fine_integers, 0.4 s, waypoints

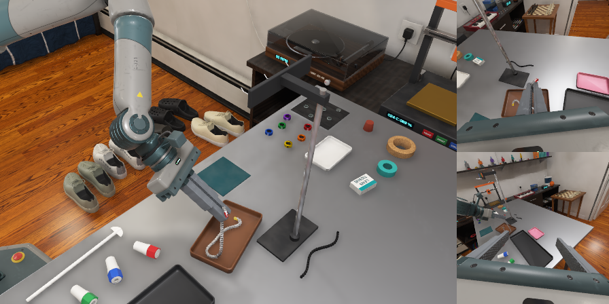R 643 -74 270, 62 66 -43, 60 -75 -28, 128. L 749 366 141, 70 18 -69, 25 -97 -1, 5. Camera 1073 -98 838, -41 61 -68, 83 56 1
64272,-7445,26994,-21904,-5578,-12000,12800,74882,36605,14131,-27740,-3495,-11875,479

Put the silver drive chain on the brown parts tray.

64273,-7385,26969,-21894,-5589,-12009,12800,74422,40779,7021,-27548,-3384,-12334,0
